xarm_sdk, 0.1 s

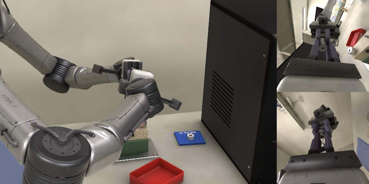R 450 -128 197, 7 98 -21, -25 -18 -95, 15. L 459 -104 190, -7 -98 21, -8 -20 -98, 25. Camera 223 -1149 650, 21 89 -42, 97 -22 1
right.set_servo_cartesian([449.5, -127.7, 197.5, -102.3, 13.1, -6.8])
right.set_gripper_position(133)
left.set_servo_cartesian([458.7, -103.6, 190.5, -78.1, -3.8, 175.1])
left.set_gripper_position(223)

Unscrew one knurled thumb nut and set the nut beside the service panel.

right.set_servo_cartesian([449.6, -127.8, 197.6, -102.2, 13.1, -6.8])
right.set_gripper_position(269)
left.set_servo_cartesian([458.4, -103.5, 190.6, -78.2, -3.8, 175.1])
left.set_gripper_position(133)
